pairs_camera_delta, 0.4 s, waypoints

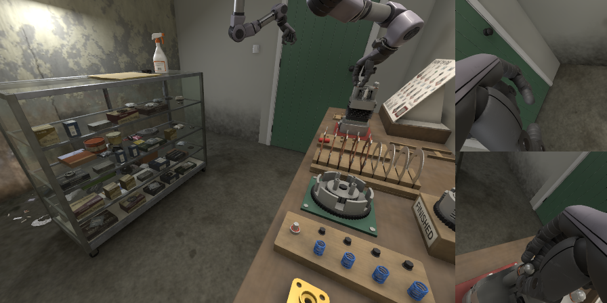R 574 -297 825, -1 89 46, -13 -46 88, 17, tips 15 31 124, 22 62 125, 5 63 125, -11 40 66, -27 38 59. L 426 -750 1340, -1 89 46, -94 14 -30, 13, tips 15 -27 109, 23 -66 110, 5 -43 74, -11 -40 66, -27 -37 59. Base. Camera 1143, 1 -89 -46

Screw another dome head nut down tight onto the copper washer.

R: position x=+0 y=+0 z=+0 grip=-10 thumb thumb_x=+0 thumb_y=+5 thumb_z=+0 index index_x=+0 index_y=-5 index_z=+0 middle middle_x=+0 middle_y=-6 middle_z=+0 ring ring_x=+0 ring_y=+0 ring_z=+0 little little_x=+0 little_y=+0 little_z=+0 | L: grip=+1 thumb thumb_x=+0 thumb_y=+0 thumb_z=-1 index index_x=+0 index_y=+0 index_z=+0 middle middle_x=+0 middle_y=+0 middle_z=+0 ring ring_x=+0 ring_y=+0 ring_z=+0 little little_x=+0 little_y=+0 little_z=+0 | base forward=+0 left=+0 turn_left=+0.0
